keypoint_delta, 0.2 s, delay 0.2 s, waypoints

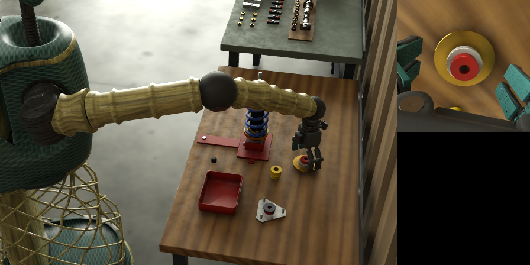R 389 1454 1650, 0 100 0, 32 0 -95, 112. Base. Camera 1490, 0 63 78, 100 0 0

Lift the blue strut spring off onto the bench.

R499450500499499505501499496 B500500500
